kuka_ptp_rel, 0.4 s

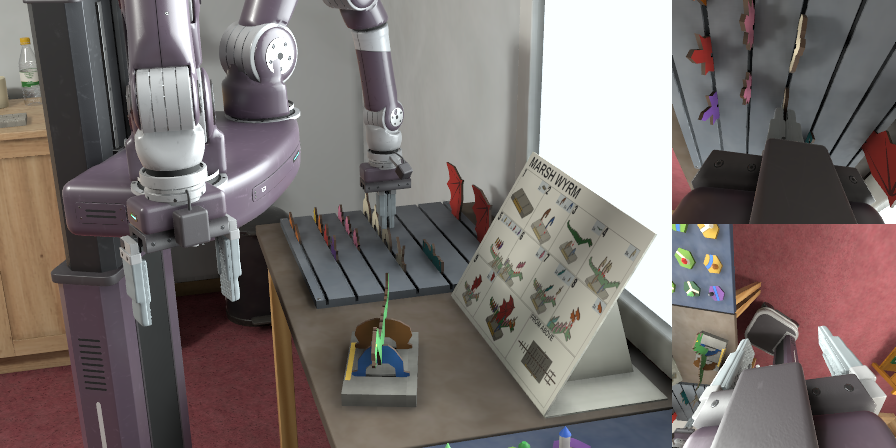R joints 67 8 14 130 0 27 -23, 165 -439 288, 0 0 -100, -71 -71 0, 94. L joints 58 26 71 72 1 11 56, 223 451 53, 0 0 -100, 91 42 1, 4. Torso joints 768. Base. Camera 553 -1306 719, -23 91 -35, 97 23 -4

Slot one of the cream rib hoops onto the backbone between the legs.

R: PTP_REL {A1 0.05, A2 0.07, A3 0.01, A4 -0.06, A5 0.02, A6 0.00, A7 -0.07}
L: PTP_REL {A1 -0.73, A2 -8.79, A3 -0.75, A4 6.79, A5 -0.25, A6 2.70, A7 -0.52}
L: GRIP(0.3)
